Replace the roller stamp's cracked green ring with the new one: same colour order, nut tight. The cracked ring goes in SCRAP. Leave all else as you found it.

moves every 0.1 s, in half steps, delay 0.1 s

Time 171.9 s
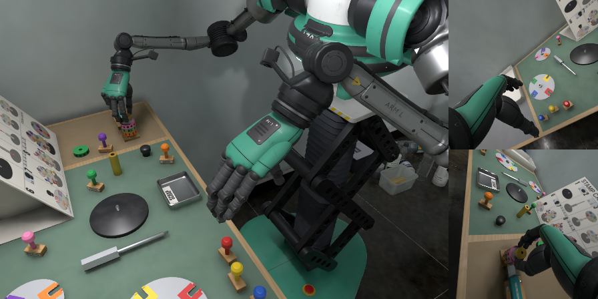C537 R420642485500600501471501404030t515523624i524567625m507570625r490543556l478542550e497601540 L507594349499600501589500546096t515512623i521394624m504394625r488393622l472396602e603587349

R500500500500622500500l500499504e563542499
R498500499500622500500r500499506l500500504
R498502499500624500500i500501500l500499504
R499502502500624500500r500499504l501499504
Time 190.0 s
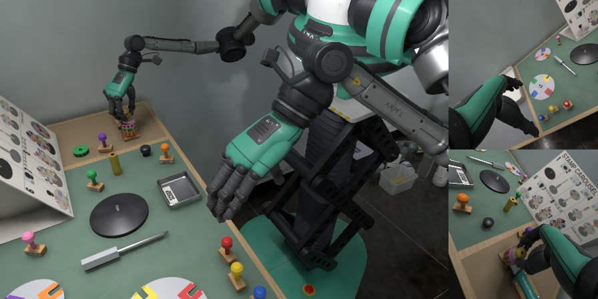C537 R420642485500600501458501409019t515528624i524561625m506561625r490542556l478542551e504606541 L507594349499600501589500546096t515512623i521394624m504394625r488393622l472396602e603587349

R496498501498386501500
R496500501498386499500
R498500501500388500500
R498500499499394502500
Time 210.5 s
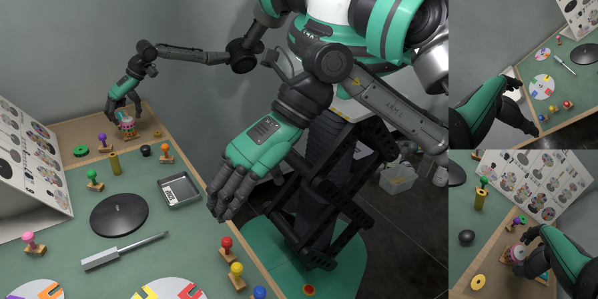C537 R419645486501600500411501454055t515512624i524582625m506582625r490540566l478539559e513614535 L507594349499600501589500546096t515512623i521394624m504394625r488393622l472396602e603587349

hold
hold
hold
R503500497
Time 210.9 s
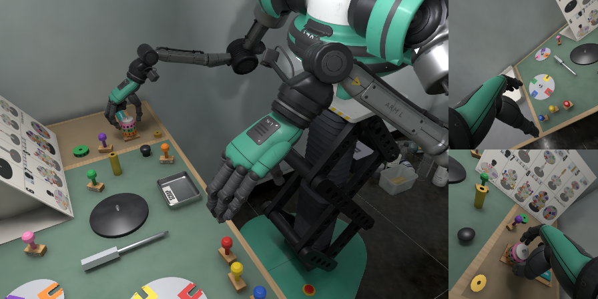C537 R419647486500600500411500454055t515512624i524582625m506582625r490540566l478539559e514614535 L507594349499600501589500546096t515512623i521394624m504394625r488393622l472396602e603587349

R505502495
hold
R502500499
hold
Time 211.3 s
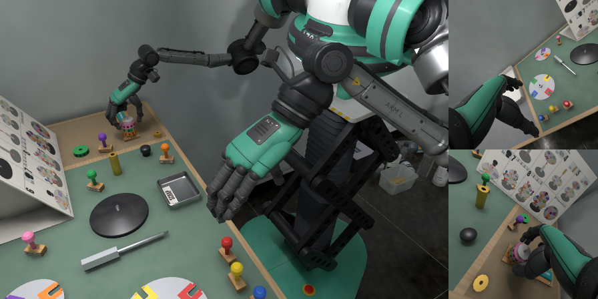C537 R420647485500600500411500454055t515512624i524582625m506582625r490540566l478539559e514615535 L507594349499600501589500546096t515512623i521394624m504394625r488393622l472396602e602587349

hold
Rt500503500i500497500m500498500
Rt500506500i500495500m500495500
Ri500495500
Rt500504500i500495500m500495500
Rt500504500i500496500m500495500
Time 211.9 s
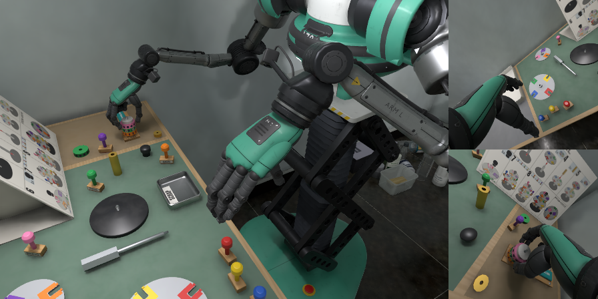C537 R420647485500600500411500454045t515517624i523577625m506577625r490540566l478539559e514615535 L507594349499600501589500546096t515512623i521394624m504394625r488393622l472396602e602587349

Ri500496500m500495500
Rt500499500i500496500m500501500
Rt500499500i500501500m500499500
Rt500505500i500499500m500497500r500500499
Rt500509499i500497499m500495499r500500497l501500498
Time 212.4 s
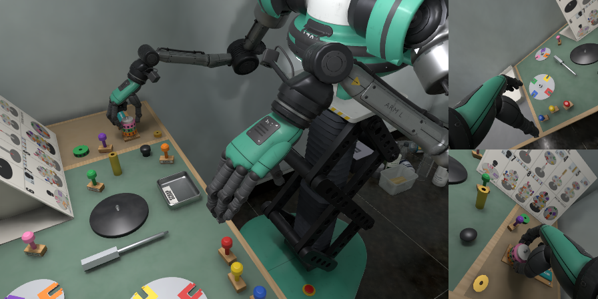C537 R420647485500600500411500454042t515518624i524573625m506575625r490540566l478539559e514615535 L507594349499600501589500546096t515512623i521394624m504394625r488393622l472396602e603587349

R502496501t501512498i499494499m500494498
R502484501t500510498m500493498r500500497l501500497
R500470500t500509499r500500497
R500462500t500507499i500496500m500494499r500500497l500500498
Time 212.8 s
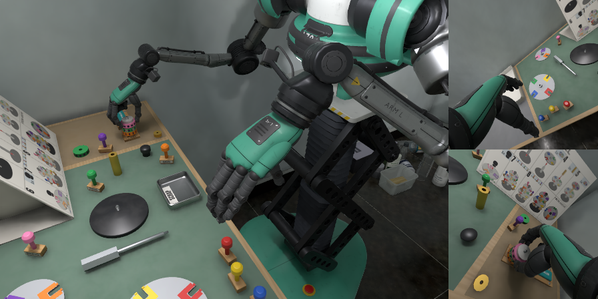C537 R420646485500600500411500454038t515520624i523573625m506574625r490540563l479539557e514614535 L507594349499600501589500546096t515512623i521394624m504394625r488393622l472396602e603587349

R500462500r500500497l500500498
R498462493500498500500t501508499m500495499r500500497l500501498
R493462481500496500500l500501498
R482470453500492500500
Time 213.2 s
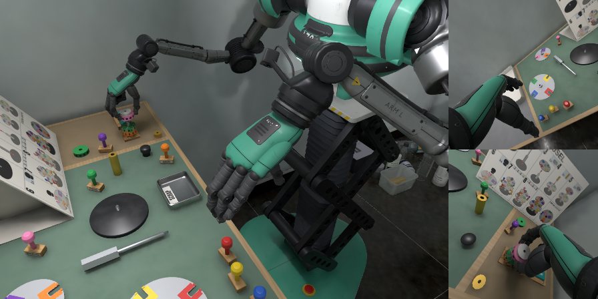C537 R420639484500600500411500454038t515520624i524572626m507574625r490540560l479540554e512613535 L507594349499600501589500546096t515512623i521394624m504394625r488393622l472396602e602587349

R471482426500490500500r500501499l500501498e455492446
R465492403500486500500
R463496394500482500500t501509498r499501499
R461498394500480500500t501511498i499496499m500494498r499501499
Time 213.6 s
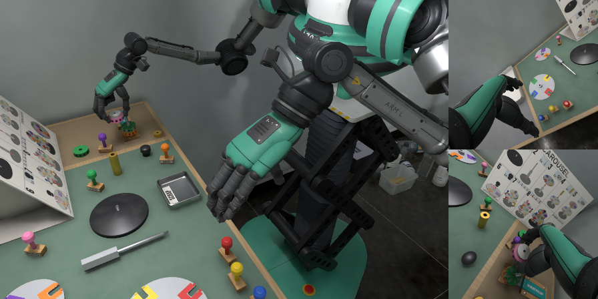C537 R415635471500600500415500448038t515520624i524572626m507574625r491540558l478541552e503611526 L507594349499600501589500546096t515512623i521394624m504394625r488393622l472396602e603587349

R460500396499480502500t501512498i499495499
R463514401498480501500t501511498r500501499
R468534412498482501500r500501499
R478564438499486502500r500501499
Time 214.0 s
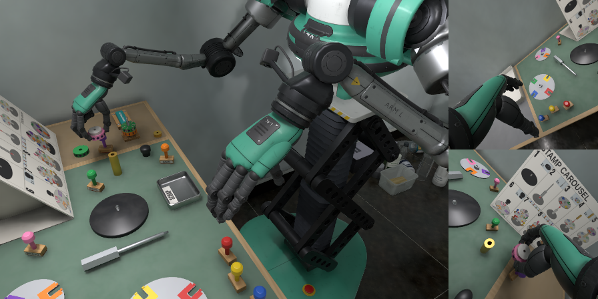C537 R407635449501600500423501436038t515520624i524572625m507574625r490541557l478541552e492605510 L507594349499600501589500546096t515512623i521394624m504394625r488393622l472396602e603587349

R487588463499490502500
R495590486
R499576498498498501500
R499554502
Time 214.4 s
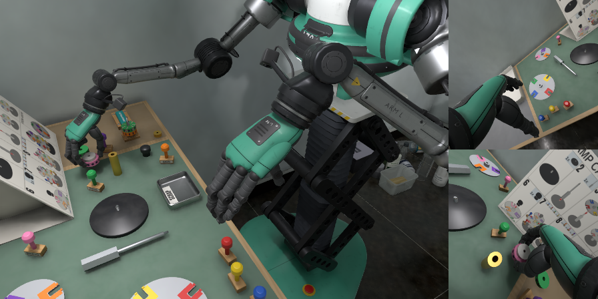C537 R403651440501600500429501430038t515520624i524572625m507574625r490542556l478541551e490602502 L507594349499600501589500546096t515512623i521394624m504394625r488393622l472396602e603587349

R502532501
R502514501t501509499i500496499r500501499l500501499
Rt501508499i500497499m499495499
R500500500r500501500
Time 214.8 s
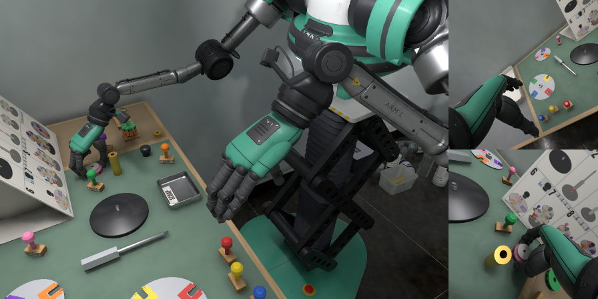C537 R403659440500600500429500430038t515520624i524572625m507574625r490542556l478542551e491603501 L507594349499600501589500546096t515512623i521394624m504394625r488393622l472396602e603587349

Rm500496499l500500501
Rt500506499i499498500m500497499
Rt500502500i500499500m500499500l501500500
Rt500499500i500501500m500501500l500500499
Rt500499500i500501500m500501500r500500499
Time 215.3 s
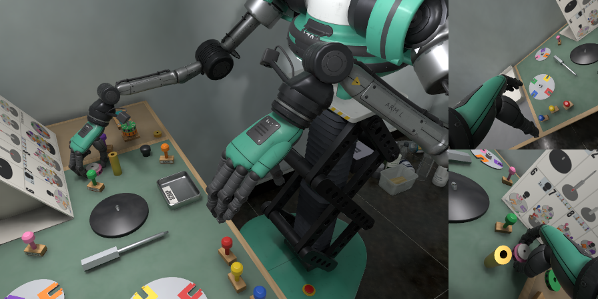C537 R403659440500600500429500430040t515519624i524572625m506574625r490543556l478542551e491603501 L507594349499600501589500546096t515512623i521394624m504394625r488393622l472396602e603587349

Rt500498500i500502500m500502500
Rt500498500i500503500m500502500
Rt500494500i500506500m500505500r500499501l501500501
Rt500492500i500507500m500506500r500499502l500499503
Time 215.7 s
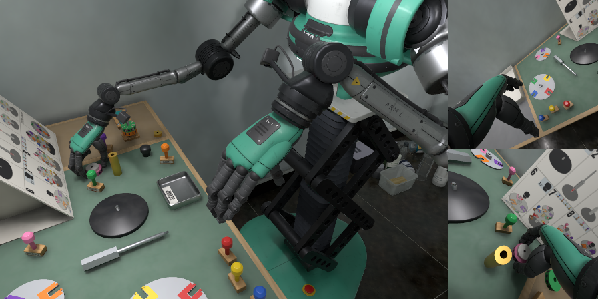C537 R403659440500600500429500430044t515517624i524575625m506577625r490543556l478542550e491603501 L507594349499600501589500546096t515512623i521394624m504394625r488393622l472396602e603587349

Rt500492500r500498506l501498506
Rt500497500m500503500r500499504l500499503
R500496500t500501500m500502500r500497504l501499505
R500480500r500498503l501498503
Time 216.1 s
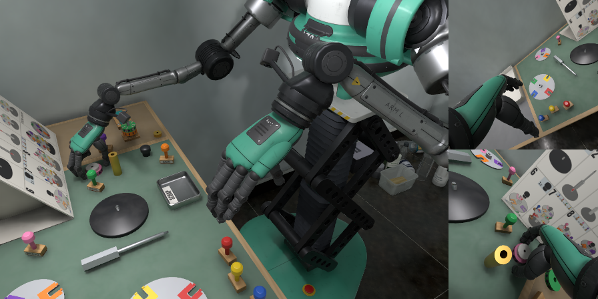C537 R403659440500600500429500430057t515510624i524581625m506582625r490541561l478540555e491603501 L507594349499600501589500546096t515512623i521394624m504394625r488393622l472396602e603587349

R499460502r500499503l501499503
R501444502500502500500m500499500
R502434507500504500500r500500502l500500501
R508424523501508498500r500501501l500500501
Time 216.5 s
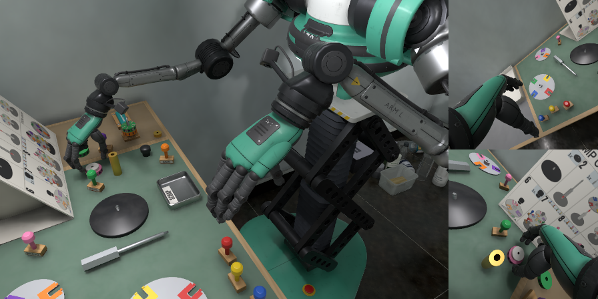C537 R403650440500600500428499430056t515511624i524581625m506582625r490539564l479539559e491603502 L507594349499600501589500546096t515512623i521394624m504394625r488393622l472396602e603587349

R515420544501512498500r500501501
R527442568500516500500r500501501
R535470591500518500500
R538490604502518499500
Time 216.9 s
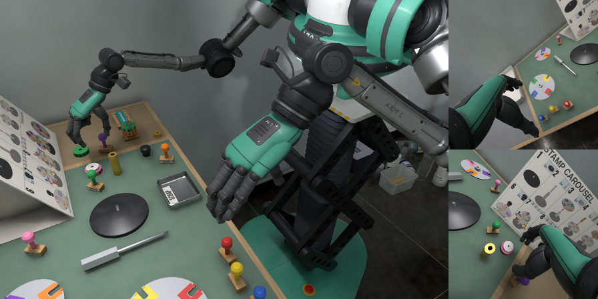C537 R407636451499600499422499437055t515511624i524581625m506582625r490540566l479539559e493605510 L507594349499600501589500546096t515512623i521394624m504394625r488393622l472396602e603587349

R538496608501518498500
R540502609501518498500
R539506606501518498500
R533512590501514498500
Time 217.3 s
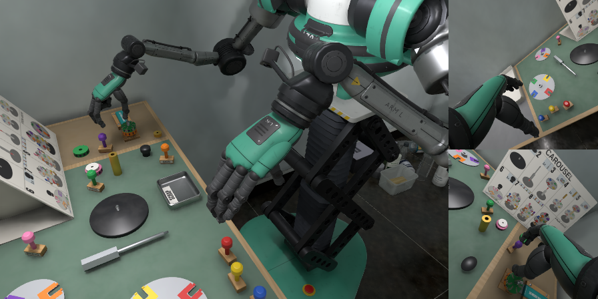C537 R415636473499600500414499448055t515511624i524581625m506582625r490540566l479539560e503611526 L507594349499600501589500546096t515512623i521394624m504394625r488393622l472396602e603587349

R526524572501510498500
R515546542
R504564516502502501500
R499564502
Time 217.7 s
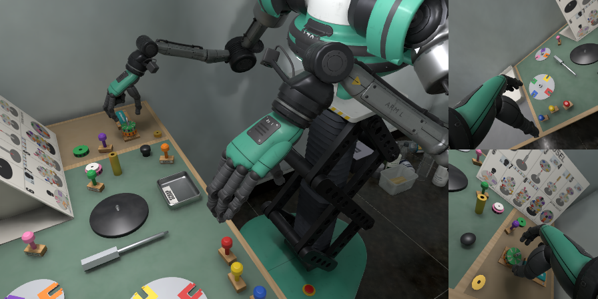C537 R420642485500600499411500453055t515511624i524581625m506582625r490540566l479539560e512613536 L507594349499600501589500546096t515512623i521394624m504394625r488393622l472396602e603587349

R500548500
R500526500
hold
hold
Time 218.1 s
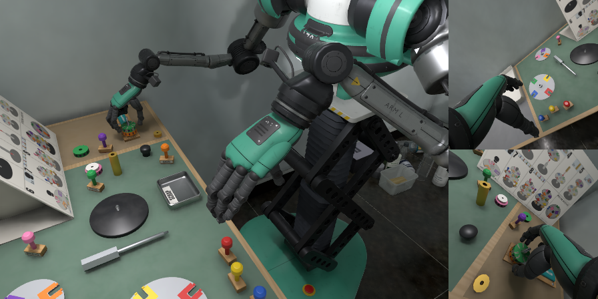C537 R420651485500600500411500454055t515511624i524581625m506582625r490540566l479539560e515614535 L507594349499600501589500546096t515512623i521394624m504394625r488393622l472396602e603587349

hold
hold
hold
R498500499
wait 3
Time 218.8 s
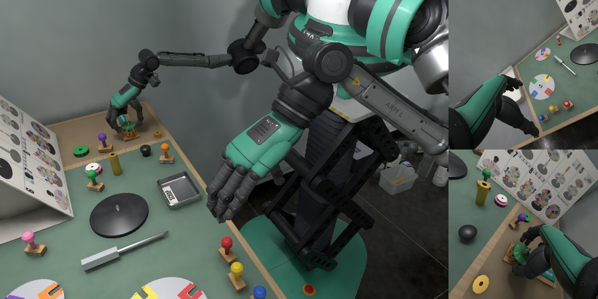C537 R420651485500600500411500454055t515511624i524581625m506582625r490540566l479539560e515614535 L507594349499600501589500546096t515512623i521394624m504394625r488393622l472396602e603587349

R499498502t500505500i500495500m500495500
hold
Rt500505500i500495500m500495500
Rt500504500i500495500m500495500
Rt500504500i500495500m500495500
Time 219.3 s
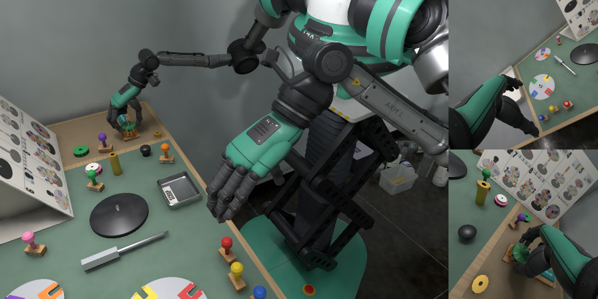C537 R420651485500600500411500454045t515517624i524576625m506576625r490540566l479539560e515614535 L507594349499600501589500546096t515512623i521394624m504394625r488393622l472396602e603587349

Rt500504500i500495500m500495500
Rt500501500i499500500m500499500
Rt500505499i499499500m500498499r500500499l500500499
Rt500510498i499497499m500497498r500500497l500500497
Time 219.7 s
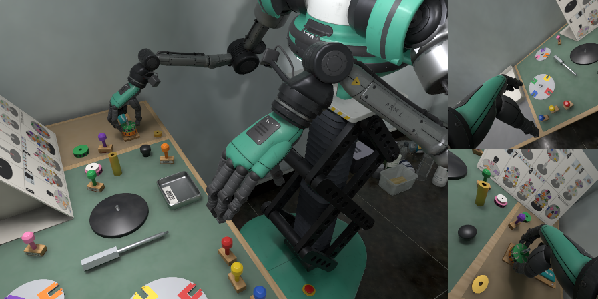C537 R420651485500600500411500454041t515517625i524573625m506573626r490540566l479539560e514614535 L507594349499600501589500546096t515512623i521394624m504394625r488393622l472396602e603587349

Rt501512498i500495499m500495498l501500497
R500490500i500494499r500500497
R500474500m500494499r500500497l501501498
R500460500i499494499l501500498e493498496
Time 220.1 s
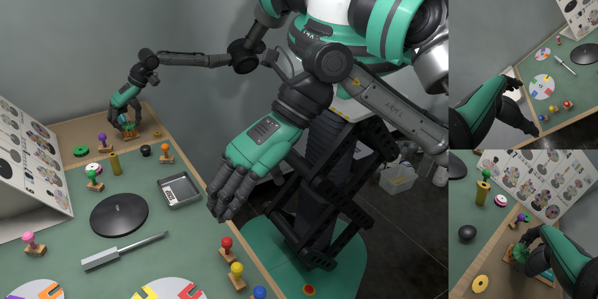C537 R420650485500600500411500454039t515519624i524573625m506573625r490540562l479539556e514614535 L507594349499600501589500546096t515512623i521394624m504394625r488393622l472396602e603587349

R500456500r500500497l500500498
R502454499t500511498l500500498
R502452499500498500500r500501497l500500498
R511458484500494500500
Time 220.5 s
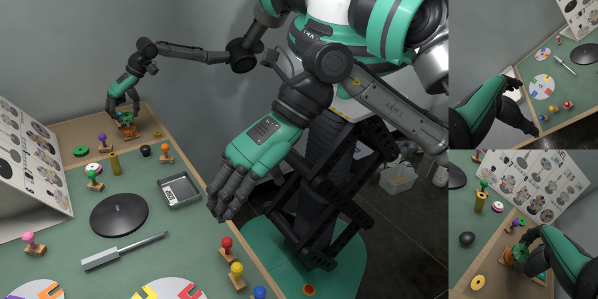C537 R420640485500600500411500454039t515519624i524573625m506573625r491540559l479540554e513614535 L507594349499600501589500546096t515512623i521394624m504394625r488393622l472396602e603587349

R525468463501488498500l500501498
R542480439501478498500r499501499
R555490420500470500500
R562496411500464500500
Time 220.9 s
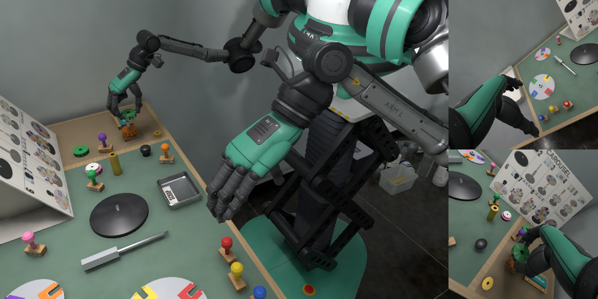C537 R426635476500600500417500444039t515519624i524573625m506573625r490541557l479541551e511613534 L507594349499600501589500546096t515512623i521394624m504394625r488393622l472396602e603587349

R563498407500460500500r500501499l500501499
R563498407500456500500
R562500409498454499500
R562500409498452499500
